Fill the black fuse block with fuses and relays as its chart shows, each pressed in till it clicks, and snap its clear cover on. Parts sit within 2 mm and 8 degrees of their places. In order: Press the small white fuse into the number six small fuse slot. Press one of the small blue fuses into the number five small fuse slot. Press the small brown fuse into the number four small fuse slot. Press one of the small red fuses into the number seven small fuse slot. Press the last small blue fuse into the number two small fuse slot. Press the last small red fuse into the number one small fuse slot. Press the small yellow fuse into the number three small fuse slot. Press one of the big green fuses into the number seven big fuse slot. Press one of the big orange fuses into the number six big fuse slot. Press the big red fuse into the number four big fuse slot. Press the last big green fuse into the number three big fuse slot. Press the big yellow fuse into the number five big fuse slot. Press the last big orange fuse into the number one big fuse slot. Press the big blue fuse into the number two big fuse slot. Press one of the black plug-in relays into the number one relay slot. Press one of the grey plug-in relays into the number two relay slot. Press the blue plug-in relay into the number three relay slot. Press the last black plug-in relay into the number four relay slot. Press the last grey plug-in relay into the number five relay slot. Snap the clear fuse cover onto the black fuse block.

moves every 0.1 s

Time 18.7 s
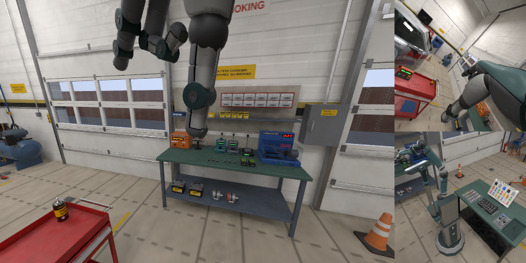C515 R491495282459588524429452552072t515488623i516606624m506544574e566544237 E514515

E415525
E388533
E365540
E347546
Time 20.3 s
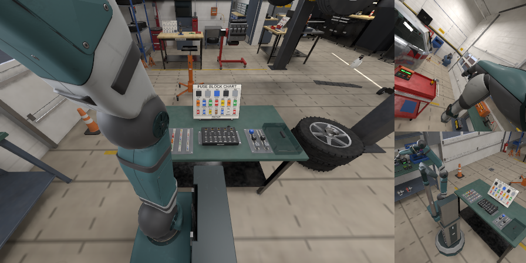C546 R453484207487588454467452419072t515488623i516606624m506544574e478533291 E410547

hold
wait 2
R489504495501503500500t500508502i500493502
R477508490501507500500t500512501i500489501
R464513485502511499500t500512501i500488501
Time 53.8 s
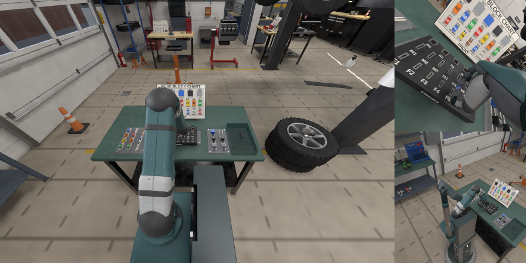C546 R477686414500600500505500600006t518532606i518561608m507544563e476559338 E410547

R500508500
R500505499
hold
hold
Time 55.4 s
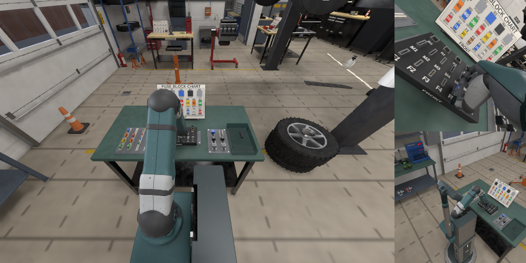C546 R477689414500600501506499600007t518532606i518561608m507545563e476561340 E410547

R502506499t501514493
R501507499
R500509499m500500499
R500511499499500500500
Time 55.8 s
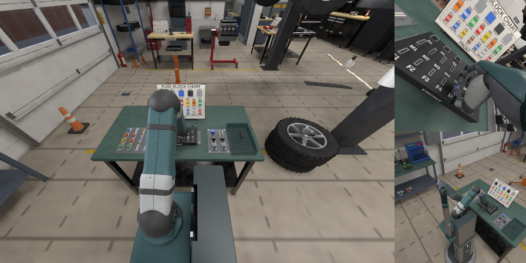C546 R477689414500600501506499600006t518532606i524561607m507545563e476561341 E410547

R501512499
R501513499
hold
R500511501499500500500
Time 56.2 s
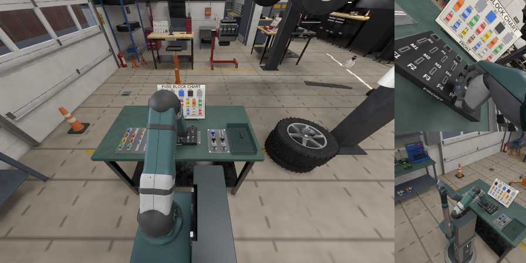C546 R477690414500600501506499600006t518532606i524561607m507545562e476562341 E410547

hold
hold
Rm499496501
Rt500508497
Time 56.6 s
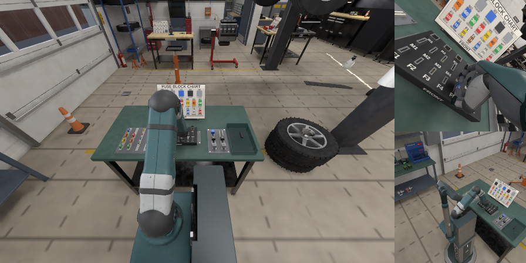C546 R477691414500600501506499600005t518532605i524561607m506543563e476562342 E410547

Rm499496501
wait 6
R500510500
R500511500
R500512499
hold
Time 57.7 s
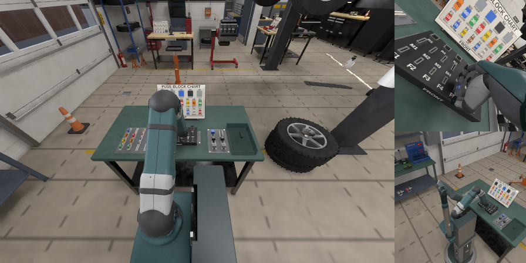C546 R477691415500600501507499600004t518532605i524561607m506540564e476562342 E410547

R500513499
hold
R500512499
hold
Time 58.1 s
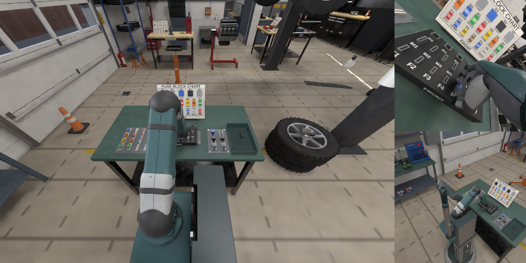C546 R477692414500600501506499600003t517532605i524561607m506540564e476563342 E410547

R500505498t501506497i498490495
R500501498t500502499i499496499
R500496499t500499499i500501500
R501496499t500496501i501503500
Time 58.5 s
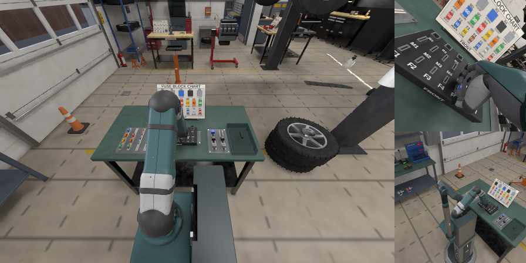C546 R477692414500600500506500600004t517532606i524562608m506540564e476563341 E410547

R500495499t500496500i501503500
R498490498
R495484496500499500500i498502500m500501503
R490486491500498500500i496502500m501501505
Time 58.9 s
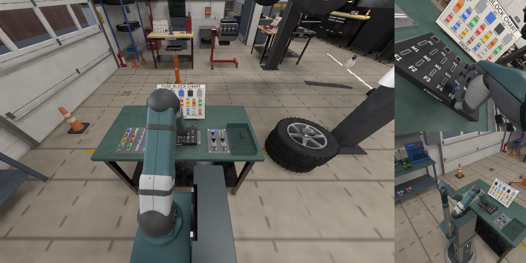C546 R476687413500600500505500600010t517528606i524565608m506540564e476559338 E410547

R487491488500497500500i495501500m501501506
R491496492m500501505
R496499497m500502505
Ri498500500m500502504
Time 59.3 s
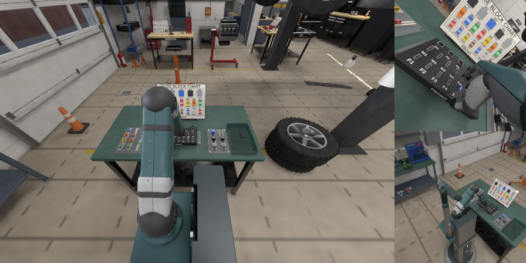C546 R473685410500600500503500600011t517528606i519566608m506542571e474557336 E410547

hold
B501500500
B506500500
B517500500
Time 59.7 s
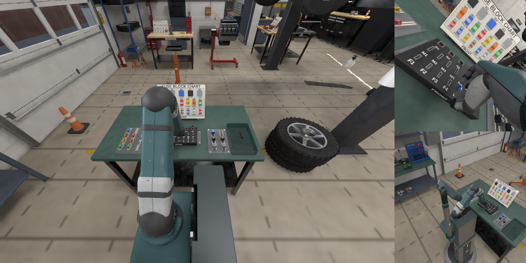C546 R472685410500600500503500600012t517528606i518566608m506543574e474557336 E410547

B530500500
B542500499
B551500499
B558500499
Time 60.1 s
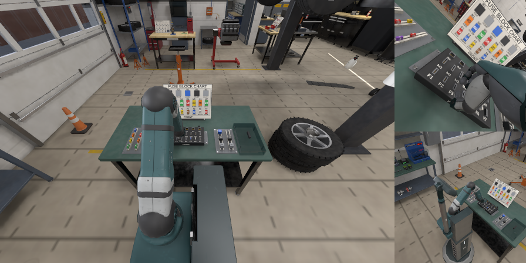C546 R472685410500600500503500600012t517528606i517566608m506543574e474557336 E410547

B563500499
B565500499
B565500499
B562500500
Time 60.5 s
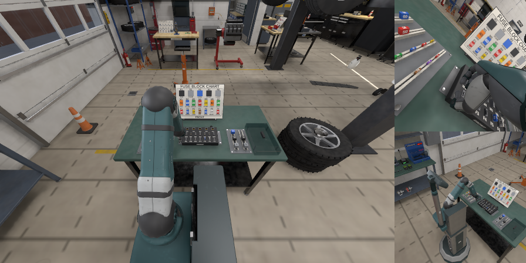C546 R473685410500600500503500600012t517528606i517566608m506543574e475557336 E410547

B556500500
B548500500
B537500499
B525500500
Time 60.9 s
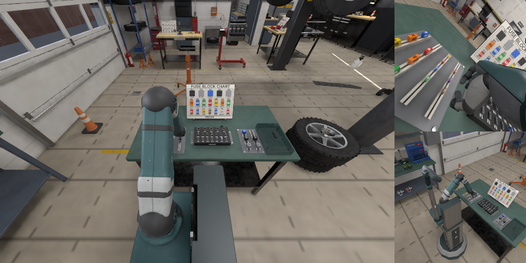C546 R473685410500600500503500600012t517528606i517566608m506543574e475557336 E410547

B513500500
hold
hold
hold
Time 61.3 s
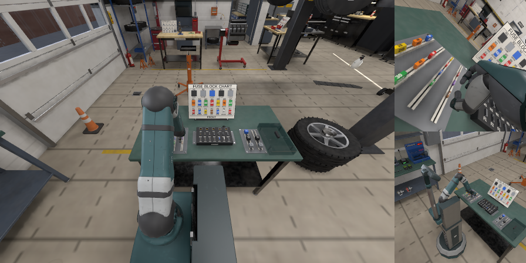C546 R473685410500600500503500600012t517528606i517566608m506543574e474557336 E410547

hold
hold
hold
R501502500
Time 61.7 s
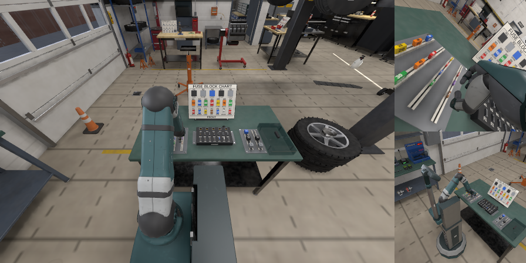C546 R473685410500600500503500600012t517528606i517566608m506543574e474557336 E410547

R502510500
R503519501500501500500
R503525501
R502527500
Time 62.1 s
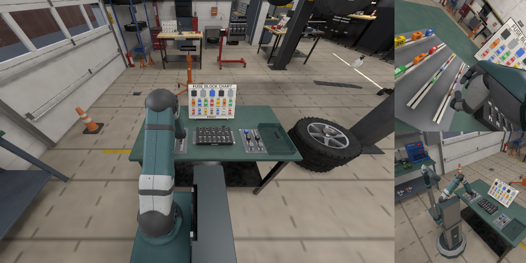C546 R474692410500600500504500600012t517528606i517566608m506543574e475561340 E410547

R501522500
R500515500
hold
R500502499
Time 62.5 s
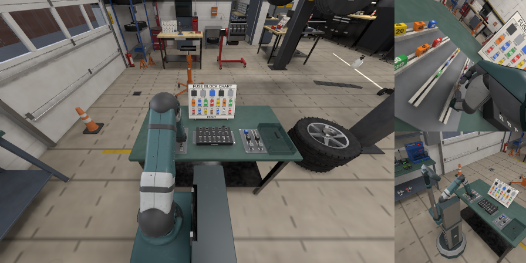C546 R474699410500600500504500600012t517528606i517566608m506543574e475566344 E410547

hold
hold
Rt500505500i500495500
hold
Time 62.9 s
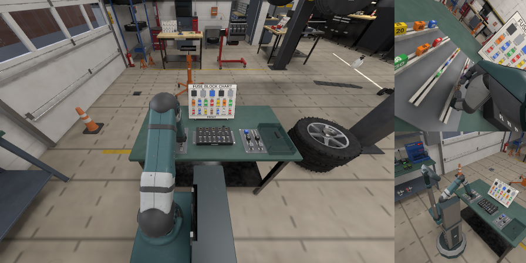C546 R474699410500600500504500600008t517530606i518564608m506543574e475566344 E410547

Ri501495500
Ri501495500
Rt500498500i500498499
Rt501501499i501497498m500500498
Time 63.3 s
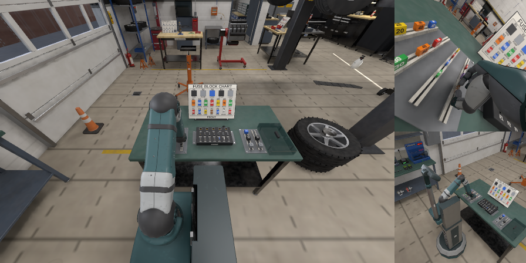C546 R474699410500600500504500600006t517531606i518561608m506543574e475566344 E410547

R500499500t501503498i501496497m500500497
R500490500m500500497
R500480501t500505498i500495498m500500497
R503470504500501500500m500500497
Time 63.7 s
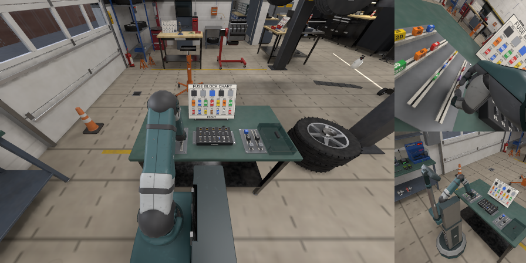C546 R474693410500600500504500600006t518532606i518561608m506543570e475563342 E410547

R507465507m500500497
R509469509500502500500m500500497
R508478509
R505488506m500500497
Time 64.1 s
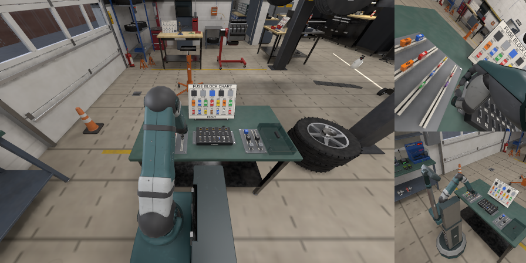C546 R477682414500600500506500600005t518532607i518561608m506543566e476557336 E410547

hold
hold
Rm500501498
B499500500
B493500500
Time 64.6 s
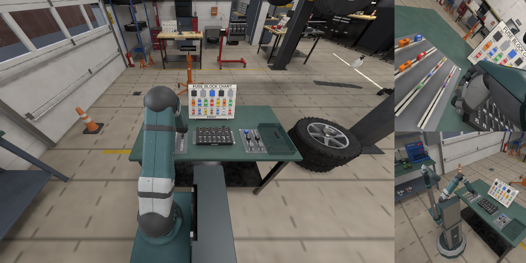C546 R477681414500600500506500600006t518532607i518561608m506544563e476556335 E410547

B481500500
B467500500
B455500501
B446500501
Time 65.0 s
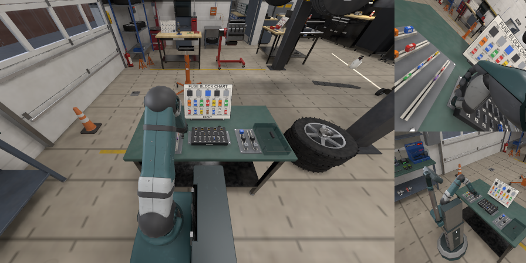C546 R478681414500600500506500600006t518532607i518561608m506544563e477556335 E410547

B441500502
B438500501
B438500501
B442500501
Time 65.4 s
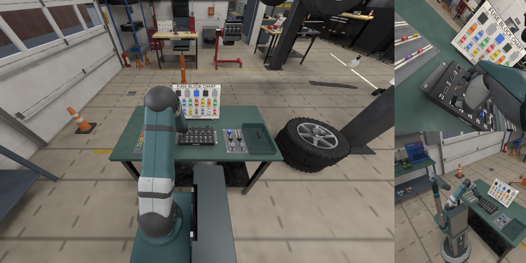C546 R477681414500600500506500600006t518532607i518561608m506544563e476556335 E410547

B448500501
B458500501
B471500501
B485500501
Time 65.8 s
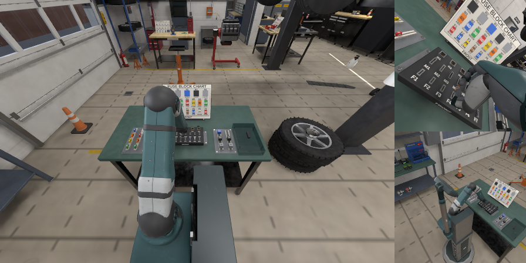C546 R477681414500600500506500600006t518532607i518561608m506544563e475556335 E410547

hold
hold
hold
hold
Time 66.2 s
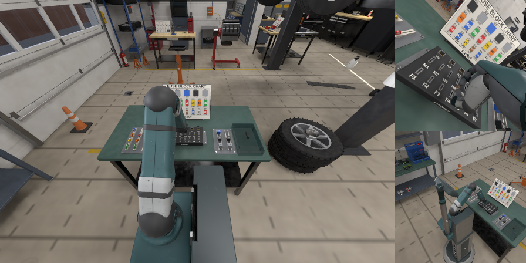C546 R477681414500600500506500600006t518532607i518561608m506544563e477556335 E410547

hold
hold
hold
R503506501500501500500
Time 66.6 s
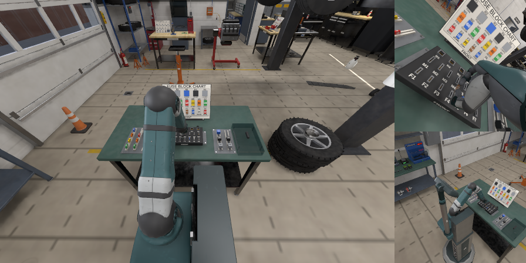C546 R477681414500600500506500600006t518532607i518561608m506544563e476556335 E410547

R505513501
R504515501
R502512501
R500508500
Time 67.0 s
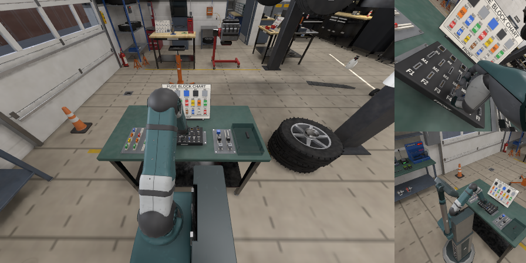C546 R479687414500600500507500600006t518532607i518561608m506544563e477560338 E410547

R500505499
hold
R500501500
hold
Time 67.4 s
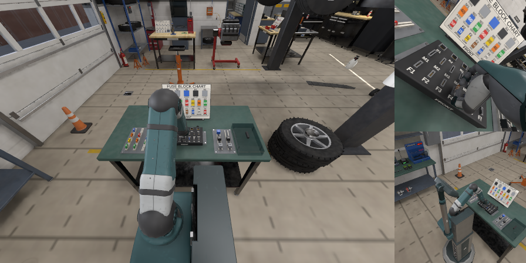C546 R479688414500600500507500600006t518532607i518561608m506544563e477560339 E410547

hold
R500501500t500507496i501492497m500501500
Rt500509495
R501502500i502491496
